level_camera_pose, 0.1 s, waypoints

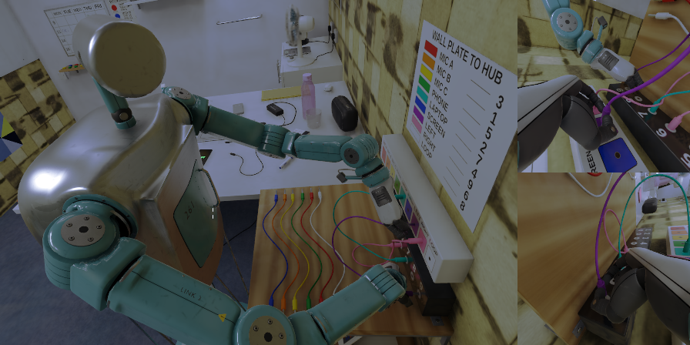R 262 746 407, 59 79 -12, 4 12 99, 2, tips 19 34 107, 19 57 108, 6 45 63. L 271 603 504, 60 80 3, 10 -12 99, 2, tips 20 -34 107, 19 -58 108, 6 -45 63. Base. Camera 778, -9 60 79, 99 15 0
R565687352559579488504512599002t500500500i500500500m500500500 L568651376560580503510488599002t500500500i500500500m500500500 B500500500

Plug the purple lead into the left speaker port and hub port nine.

R568686351560579488505512599000t501523485i505478484 L570651376561579504510488599000t502477485i505521484m500501500 B501500500
